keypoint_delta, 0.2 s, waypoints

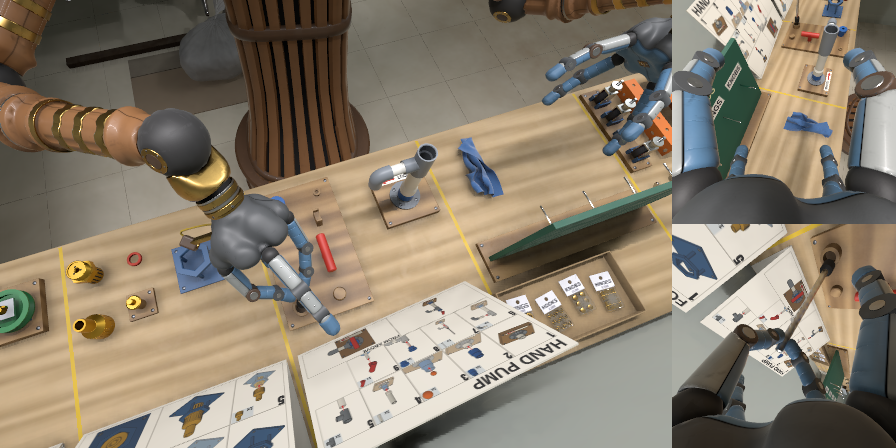R -51 579 87, 47 72 -51, 73 0 68, 5, tips 0 -12 178, 118 0 175, 0 12 177, -121 0 175. L 484 537 409, -63 59 -51, -78 -53 35, 195, tips 0 110 179, 110 0 179, 0 -110 179, -110 0 179. Camera 816, 3 95 32, 100 -3 0

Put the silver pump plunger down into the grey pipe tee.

R520469521502501503496501497t500527480i498500501m500461468r502500501 L500500500
